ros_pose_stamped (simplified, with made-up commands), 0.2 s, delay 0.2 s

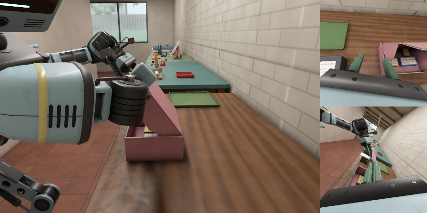R 598 -101 247, -4 100 0, 73 3 69, 2. L 588 188 187, 74 -8 -67, -19 -98 -9, 54. Base. Camera 672 -669 358, -2 95 -32, 100 1 -1
right_pose: {position: {x: 0.5975, y: -0.1009, z: 0.2473}, orientation: {x: -0.265, y: -0.655, z: -0.644, w: 0.294}}
right_gripper: {position: 0.0019}
left_pose: {position: {x: 0.5883, y: 0.1880, z: 0.1872}, orientation: {x: -0.907, y: 0.105, z: -0.407, w: 0.001}}
left_gripper: {position: 0.0542}
base: {forward: 0.0000, left: 0.0000, turn_left: 0.000}

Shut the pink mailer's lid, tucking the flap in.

right_pose: {position: {x: 0.5851, y: -0.1020, z: 0.2302}, orientation: {x: -0.162, y: -0.691, z: -0.678, w: 0.190}}
right_gripper: {position: 0.0002}
left_pose: {position: {x: 0.5894, y: 0.1914, z: 0.2257}, orientation: {x: -0.911, y: 0.233, z: -0.339, w: 0.004}}
left_gripper: {position: 0.1100}
base: {forward: 0.0001, left: 0.0000, turn_left: 0.000}
